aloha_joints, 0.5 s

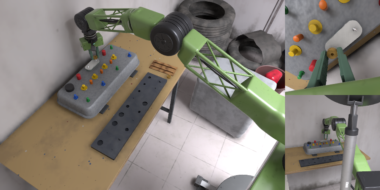R joints -9 65 43 0 72 -155, 1139 179 117, -1 0 -100, 27 96 0, 23. Torso joints 623. Camera 302 666 933, 44 -46 -77, -72 -70 0
[-0.163, 1.129, 0.757, 0.005, 1.260, -2.710, 0.22, 0.623]

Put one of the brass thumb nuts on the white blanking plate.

[-0.163, 1.137, 0.767, 0.005, 1.243, -2.710, 0.13, 0.623]
